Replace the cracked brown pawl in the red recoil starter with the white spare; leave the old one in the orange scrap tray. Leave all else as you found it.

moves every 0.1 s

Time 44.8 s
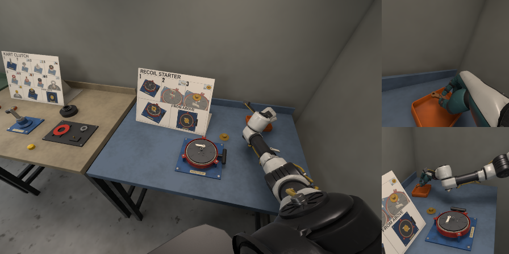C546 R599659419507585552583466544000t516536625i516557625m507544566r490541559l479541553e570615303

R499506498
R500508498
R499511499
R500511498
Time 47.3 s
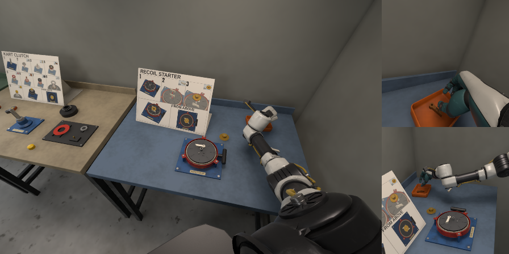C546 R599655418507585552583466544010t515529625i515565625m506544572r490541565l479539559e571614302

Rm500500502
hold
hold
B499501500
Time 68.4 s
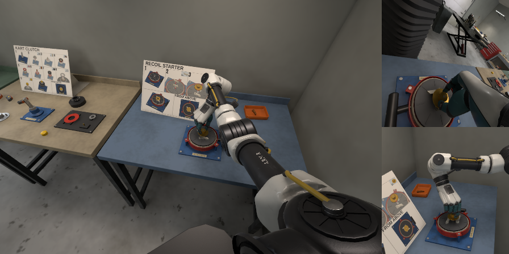C546 R517651388500600500422500438009t516530624i516564626m506545563r490543556l478542550e535593328

R499502498
hold
R500499498
hold
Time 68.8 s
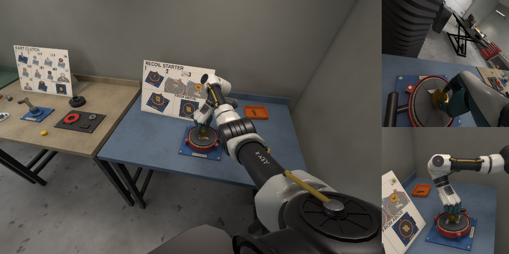C546 R517652388500600500422500438009t516530624i516564626m506545563r490543556l478542550e535593328

hold
hold
R500498498500512500500
R500498498501524500500
R501498498501535500500
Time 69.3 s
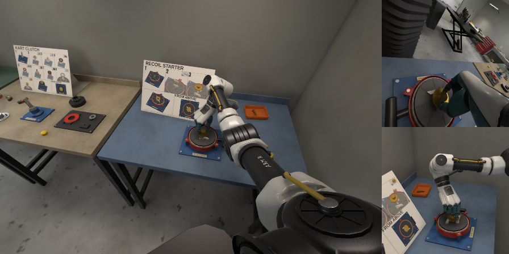C546 R517652388501600500413501450009t515530624i516564626m506545563r490543556l478542550e540599325

R501498498501541500500
R500497498500545501500
R499498498500551501500
R499498498500555501500
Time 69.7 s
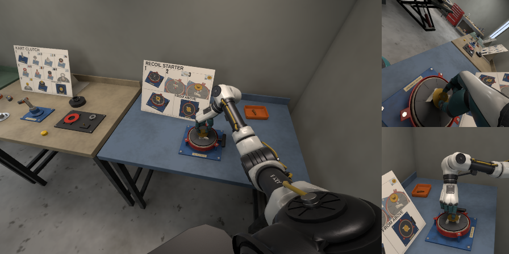C546 R517652388501600500400501508009t515530624i516564626m506545563r490543556l478542550e555612312

R499497498501556500500
R499497499501555500500
R499498499501556500500
R499498499501557501500
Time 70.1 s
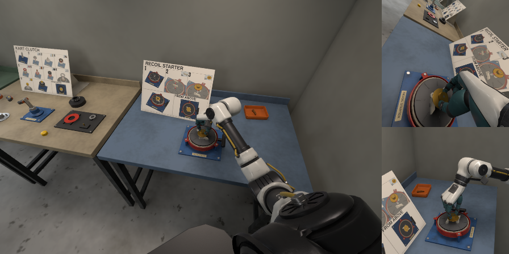C546 R517652388500600500433500574009t515530624i516564626m506545563r490543556l478542550e558623298

R499497499501550500500
R499497499500542500500t503511497i501488496
R499498499500530499500t501504499i500495499
R499497499500520499500t500499500i500501500
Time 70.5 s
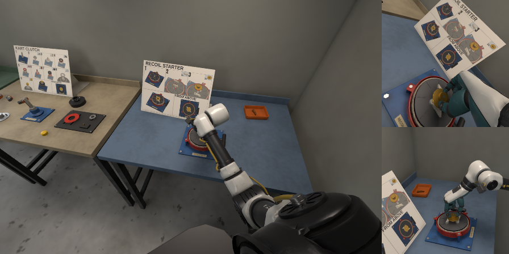C546 R517652388499600500485500599010t515530624i515564626m506545563r490543556l478542550e546628292

R499497499500510499500t500497500i501503500
R500498499500502500500t500496500i500505500
R501499499499483500500t501485500i500515500m500499505r500498503l500499501
R501500499499464499500t501484500i500516500m500499506r500498507l500498505
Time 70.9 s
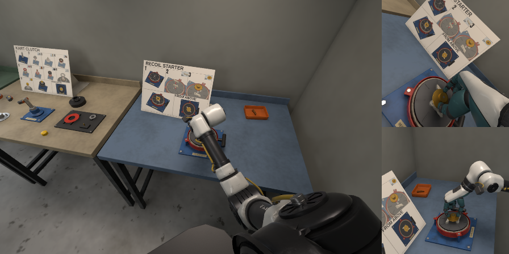C546 R517652389500600500487500599019t514523625i516571626m506544564r490542557l478541551e545628292

R503499500500451499500i500511500m500500506l500498504
R502499500500448500500t500495500m500500506r500500503l501499506
R503498500500447501500m500500505r500500502
R502498500500448501500m500500504r500500502l501500504
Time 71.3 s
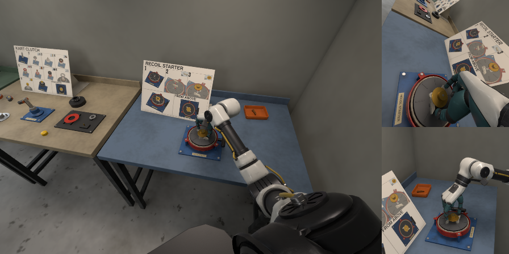C546 R518652389501600500428501569037t515511625i516582626m506543572r490541563l479539557e559621300

R503498500500448501500l500500502
R504498500500448501500r500500502
R505498501500449501500m500500501l500500501
R505498501500453500500
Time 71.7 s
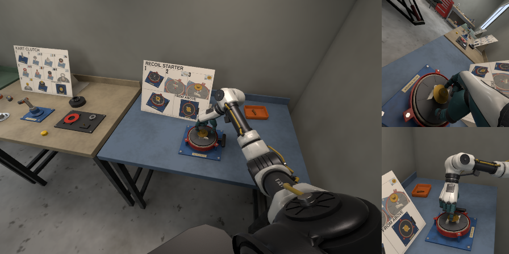C546 R520652389500600500400500506037t515511625i516583626m506544574r490541565l479539559e556611313

R503500500500465500500
R503504498
R503504504i500496500
R503503512500500499500
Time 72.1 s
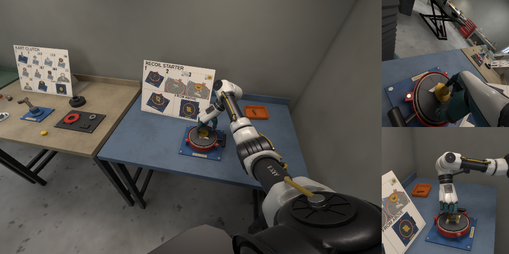C546 R521653390499600500403499475039t515511625i515587626m506544574r490541566l479539560e549604321

R506502517i500493500
R514502517
R521502509i500491500
R525501499i501490500
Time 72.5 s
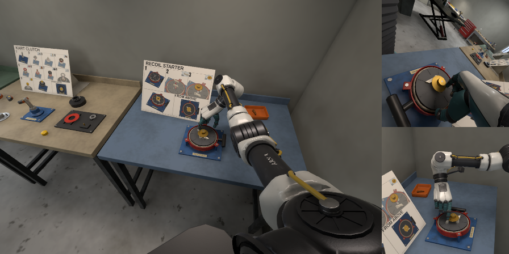C546 R525653397499600500403499475039t515511625i513587625m506544574r490541566l479539560e545594328

R524501488i503489500
R519502478
R508501474
R497499474i502501500
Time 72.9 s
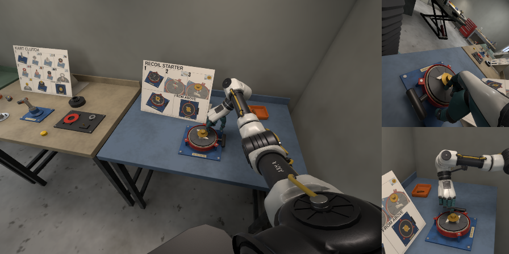C546 R531654391500600500403500475033t515511625i516576625m506544574r490541566l479539560e554602321

R486498478i500504500
R480499485i499507501
R475499495i498511501
R474500505i498516501
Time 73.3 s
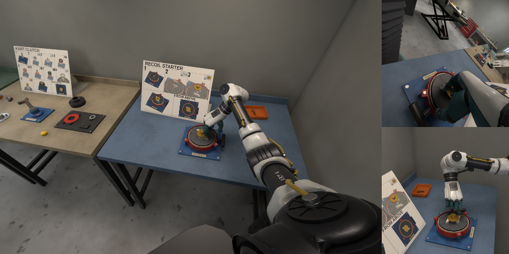C546 R526654385501600500403501475029t515512625i518568624m506544574r490541566l479539560e556608317

R476500516i497521501
R481500527i494521500
R493502530i493510499
R505502525i496503499
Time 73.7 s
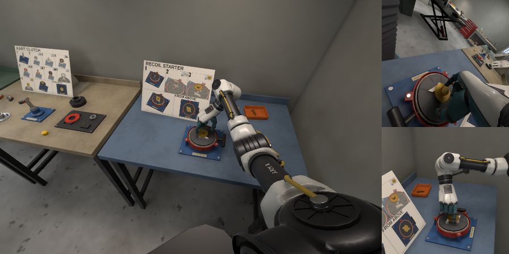C546 R520654392500600500403499475041t515512625i514591625m506544574r490541566l479539560e546602323

R516500516i498499500
R521496507i501493501
R524496496i502491501
R522498488i503487501
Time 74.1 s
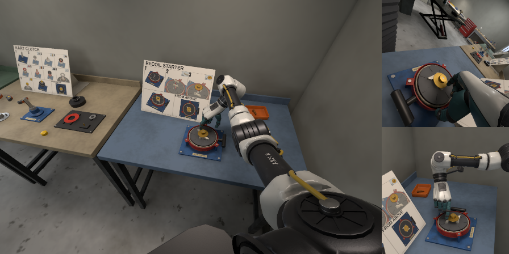C546 R527654397500600500403500476041t515511625i512591625m506544574r490541566l479539560e546594327

R516501479i503488501
R508501471i503493500
R496500472i503499500
R486499476i502502500
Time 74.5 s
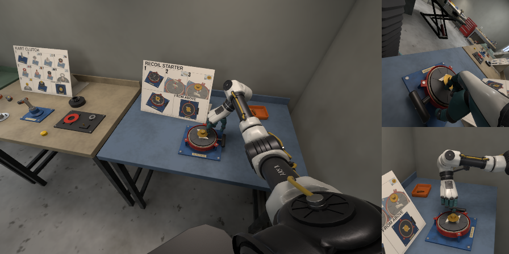C546 R531654389500600501403500476033t515512625i515576625m506544574r490541566l479539560e556604319

R479499485i501505501
R475500493i500508501
R475500504i499513501
R478500515i499518501
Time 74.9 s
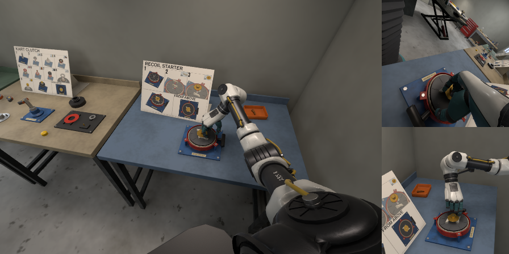C546 R524654386501600499403501475029t515512625i520568624m506544574r490541566l479539560e554608318

R484500519i496521501
R486500518i494524501
Ri490519499
Ri494505499
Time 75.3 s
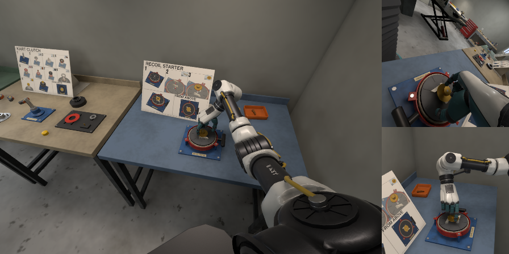C546 R521653390500600500403500475040t515512625i516590625m506544574r490541566l479539560e548604322

Ri494503499
Ri496498500
Ri498494501
Ri500491501
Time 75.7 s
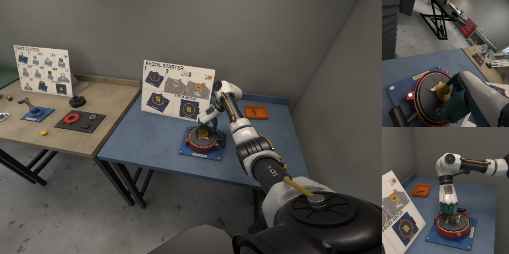C546 R521654390500600500403500475043t515511625i511594624m506544574r490541566l479539560e549605320

Ri501489501
Ri502488501
Ri502487500
Ri503486500
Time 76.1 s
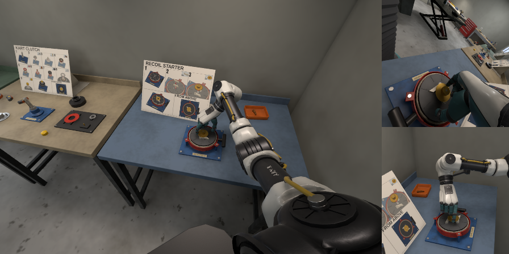C546 R521654390500600500403500476041t515511625i512591625m506544574r490541566l479539560e549605320

Ri503485500
Ri503484500
Ri503484500
R503501500i503486500
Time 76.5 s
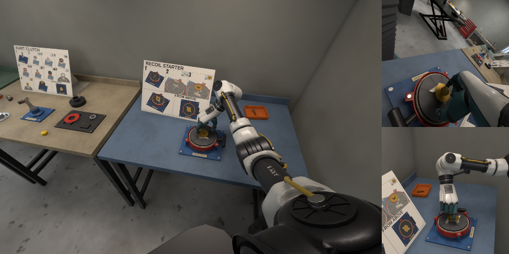C546 R521653390499600500403499476038t515511625i514585625m506544574r490541566l479539560e549605320

R502501507
R503501514i503486500
R510501517i502485500
R518501514
